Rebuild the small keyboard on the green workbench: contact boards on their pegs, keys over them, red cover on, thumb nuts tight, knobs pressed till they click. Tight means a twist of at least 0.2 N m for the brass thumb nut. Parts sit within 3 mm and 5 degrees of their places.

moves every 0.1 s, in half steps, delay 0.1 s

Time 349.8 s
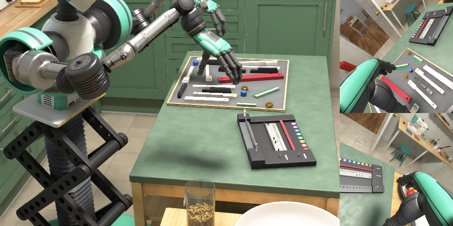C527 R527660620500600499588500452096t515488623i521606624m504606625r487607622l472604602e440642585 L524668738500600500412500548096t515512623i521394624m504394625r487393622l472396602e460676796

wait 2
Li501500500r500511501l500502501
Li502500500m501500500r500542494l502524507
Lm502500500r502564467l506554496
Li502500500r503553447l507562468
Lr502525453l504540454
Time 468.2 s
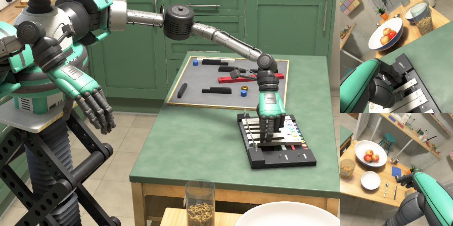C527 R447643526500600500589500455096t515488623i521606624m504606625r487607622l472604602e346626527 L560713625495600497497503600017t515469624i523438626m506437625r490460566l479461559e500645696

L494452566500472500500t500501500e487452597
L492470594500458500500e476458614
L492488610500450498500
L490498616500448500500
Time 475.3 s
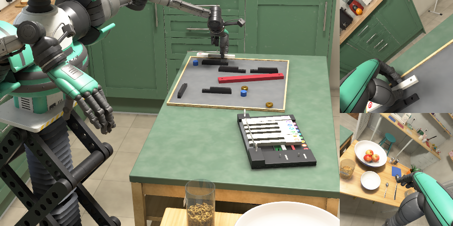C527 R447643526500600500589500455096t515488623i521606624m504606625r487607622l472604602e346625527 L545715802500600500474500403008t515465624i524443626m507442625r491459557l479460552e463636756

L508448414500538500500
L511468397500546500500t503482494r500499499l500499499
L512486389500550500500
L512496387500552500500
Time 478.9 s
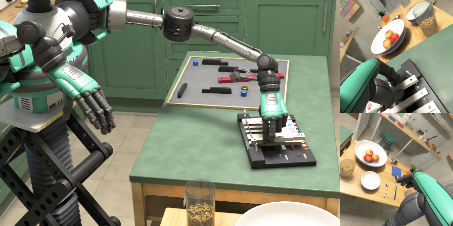C527 R447643526500600500589500455096t515488623i521606624m504606625r487607622l472604602e346625527 L562712617502600497501503600008t515466624i523443626m507442625r490457556l478458551e499644691

hold
L500500500
L502502500500498504500
L504506502501496512500
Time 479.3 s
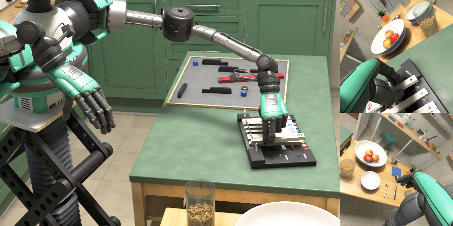C527 R447643526500600500589500455096t515488623i521606624m504606625r487607622l472604602e346625527 L562712617502600497500503600008t515466624i523443626m507442625r490457556l478458551e499645691

L504508500501496516500
L502510498499498512500
L500512498499498506500
L498514502
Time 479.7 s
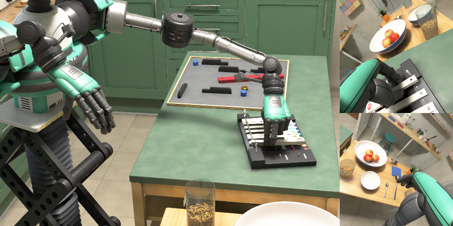C527 R447643526500600500589500455096t515488623i521606624m504606625r487607622l472604602e346625527 L563714617493600496498504600008t515466624i523443626m507442625r490457556l478458551e499647683

L500512502
L502510502500496498500
L500506502500494498500
hold
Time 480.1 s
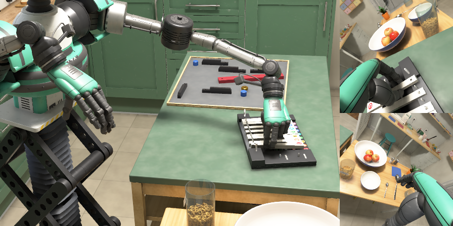C527 R447643526500600500589500455096t515488623i521606624m504606625r487607622l472604602e346625527 L562717617493600496495503600008t516466624i523443626m507442625r490457556l478458551e498648684

Li498512495m499506497
hold
hold
L500498500t502491498i499506498m500503499
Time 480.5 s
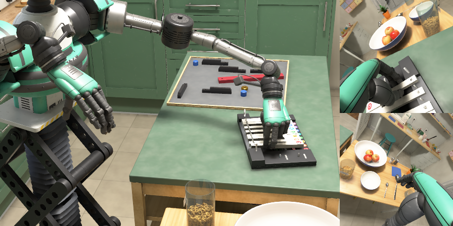C527 R447643526500600500589500455096t515488623i521606624m504606625r487607622l472604602e346625527 L562717618494600496495503600008t515466624i524443626m506442625r490457556l478458551e498648684

Lt500499500i499500500m501500500
Lt500501500i500499500m500499500
Lt500501500i500498500m500498500
Lt500502500i500498500m500498500
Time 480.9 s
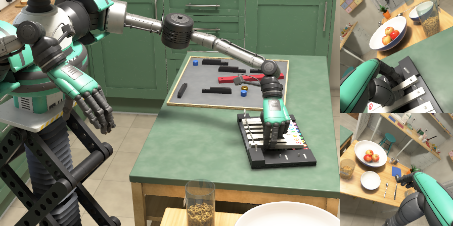C527 R447643526500600500589500455096t515488623i521606624m504606625r487607622l472604602e346625527 L562717618494600496495503600011t515468625i524442626m507441625r490457556l478458551e498648684

Lt500502500i499497500m500497500
Lt500503500i499497500
Lt500501500i500496500r500501502l500501501
hold
